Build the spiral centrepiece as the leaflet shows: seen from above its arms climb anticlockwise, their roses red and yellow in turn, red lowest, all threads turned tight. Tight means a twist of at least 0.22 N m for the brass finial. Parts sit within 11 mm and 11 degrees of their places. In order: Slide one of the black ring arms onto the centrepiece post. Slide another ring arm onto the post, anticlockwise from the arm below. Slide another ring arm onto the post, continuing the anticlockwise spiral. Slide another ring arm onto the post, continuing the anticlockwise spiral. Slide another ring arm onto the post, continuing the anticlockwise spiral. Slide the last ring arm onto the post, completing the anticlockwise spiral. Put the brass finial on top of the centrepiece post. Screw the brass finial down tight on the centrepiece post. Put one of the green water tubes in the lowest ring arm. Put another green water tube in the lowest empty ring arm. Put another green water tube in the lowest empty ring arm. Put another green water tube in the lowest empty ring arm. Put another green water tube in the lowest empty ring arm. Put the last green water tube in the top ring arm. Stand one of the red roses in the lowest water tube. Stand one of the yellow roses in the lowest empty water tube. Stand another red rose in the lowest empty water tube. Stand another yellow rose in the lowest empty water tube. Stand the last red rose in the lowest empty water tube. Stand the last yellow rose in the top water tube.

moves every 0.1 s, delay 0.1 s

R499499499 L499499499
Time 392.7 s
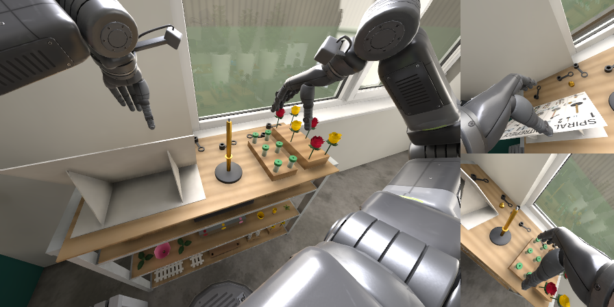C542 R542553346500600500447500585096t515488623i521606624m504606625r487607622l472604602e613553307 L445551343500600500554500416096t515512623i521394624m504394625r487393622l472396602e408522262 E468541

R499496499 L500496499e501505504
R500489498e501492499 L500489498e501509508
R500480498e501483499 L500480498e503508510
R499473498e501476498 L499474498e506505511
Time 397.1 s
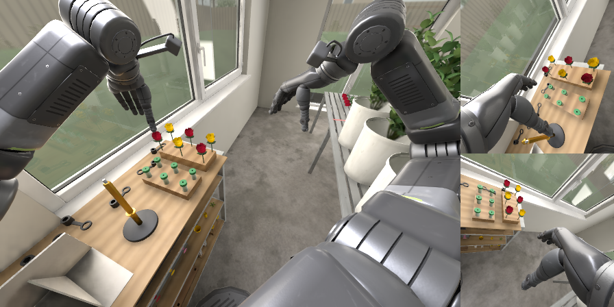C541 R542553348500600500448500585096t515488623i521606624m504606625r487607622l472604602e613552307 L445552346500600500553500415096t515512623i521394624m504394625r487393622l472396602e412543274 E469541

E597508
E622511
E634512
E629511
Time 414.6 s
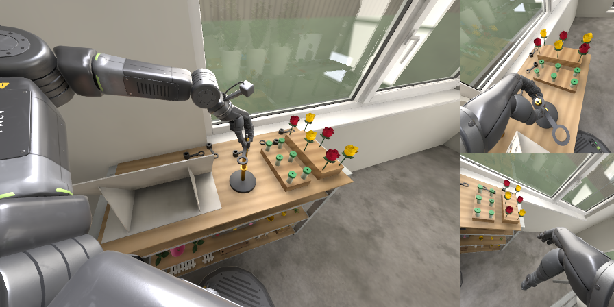C545 R619552275500600500531500595096t515488623i521606624m504606625r487607622l472604602e633551194 L514587350529590468453484413021t515472624i524438625m506435625r490457556l478458551e414523319 E518545

L498516500494500498500
L498520499497500499500
L498527499
L498532499
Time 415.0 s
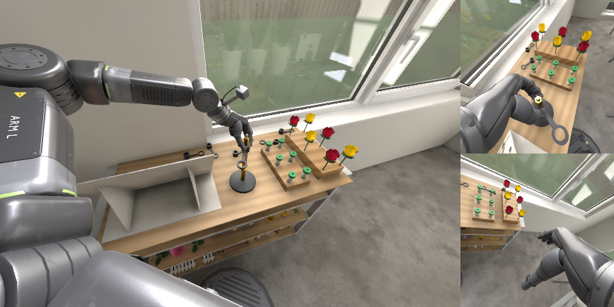C545 R619552275500600500531500595096t515488623i521606624m504606625r487607622l472604602e633551194 L514593350532586461452479415021t515473624i524438625m506435625r490457556l478458551e414528321 E518545

L498535499t500481494i499506498m500512495e506510506
L498535499
L498534499e505517507
L498531499e503522507
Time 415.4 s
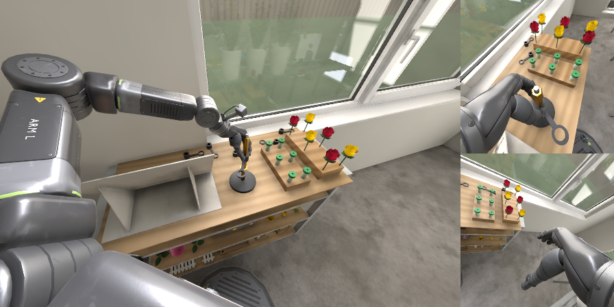C545 R619552275500600500531500595096t515488623i521606624m504606625r487607622l472604602e633551194 L514605350532586461452479415021t515473624i524438625m506435625r490457556l478458551e416532323 E518545

L498523499e501519505
L498516499e502510503
L498508499
hold
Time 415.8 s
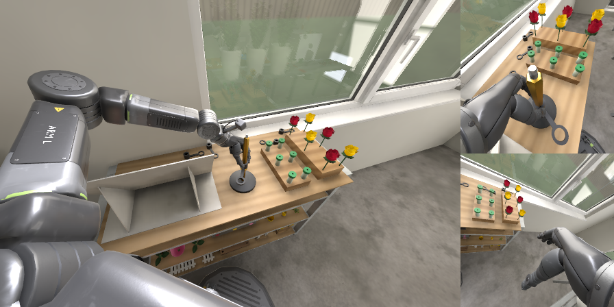C545 R619552275500600500531500595096t515488623i521606624m504606625r487607622l472604602e633551194 L514615350532586461452479415021t515473624i524438625m506435625r490457556l478458551e417539325 E518545

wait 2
Lt500490498i499503499m500506498
Lt500499500i500500501m500501500
Lt500501500i500499500m500499500
Lt500502500i500499500m500498500
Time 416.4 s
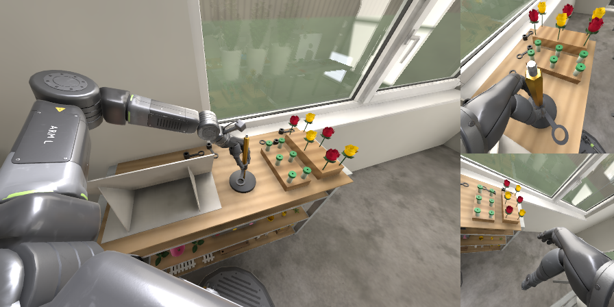C545 R619551275500600500531500595096t515488623i521606624m504606625r487607622l472604602e633551194 L514616350532586461453479415023t515474624i524437626m506434625r490457556l478458551e417539325 E518545

Lt500502500i500498499m500498500
Lt500503500i500497500m500497500
Lt500505500i500491500m500493500r500502504l500501503
Lt500504500i499491500m500494500
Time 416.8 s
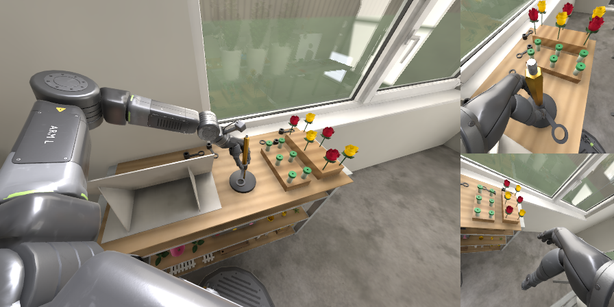C545 R619551275500600500531500595096t515488623i521606624m504606625r487607622l472604602e633551194 L514616350531586460452478415029t515476624i525434625m506431625r490457556l478458551e417539325 E518545

Lt500502500i499494500m500497500r500502507l501502506
Lr500500504l500501503
L499495500r500500504l500500503
L499489500r500500502l500500502
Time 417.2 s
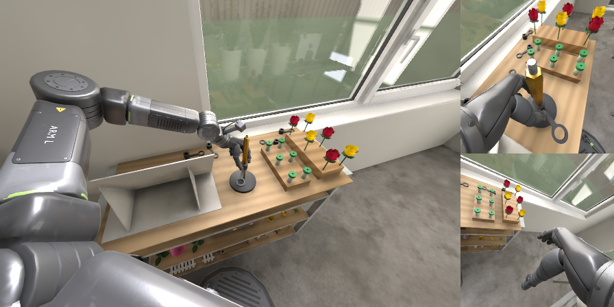C545 R619551275500600500531500595096t515488623i521606624m504606625r487607622l472604602e633551194 L514616350531586460452478415038t515479624i524427625m506427625r490459562l478460556e417539325 E518545

L498481500r500500502
L496476501r500500502
L489477505501497500500l500500501
L477483511502494500500r500501501
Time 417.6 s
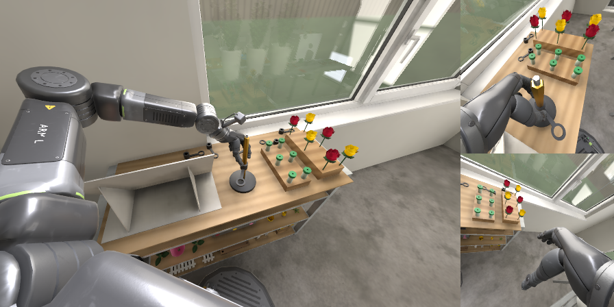C545 R619551275500600500531500595096t515488623i521606624m504606625r487607622l472604602e633551194 L513608350532586460453478415038t515479624i524427625m506427625r490459565l478460558e415537324 E518545

L463488518503491500500t500501500i500499500m500499500r500501501e473496484
L453492522504489500500l501501501e465505480
L448495525504487500500e462514478
L446497526505487500500t500501500e465514477
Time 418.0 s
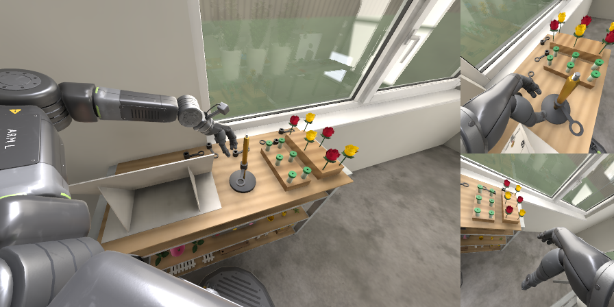C545 R619551275500600500531500595096t515488623i521606624m504606625r487607622l472604602e633551194 L498604358536588470465483408039t515480624i524426625m506426625r490460566l478461559e404536318 E518545

L446498526505487500500
L447499526505487501500
L447501526505486501500
L448504526505487500500
